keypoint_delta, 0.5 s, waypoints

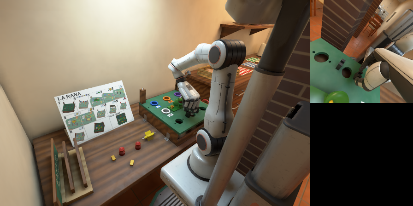R 247 547 819, 0 100 -2, 62 -2 -79, 16, tips 23 40 176, 23 91 178, 9 64 90, -15 61 80, -31 60 72. Base. Camera 705, 3 52 85, 100 -5 0

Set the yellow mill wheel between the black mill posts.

R464474487483500513510499480t499486500i499517500m500498515r500497510l501497510 B500500500
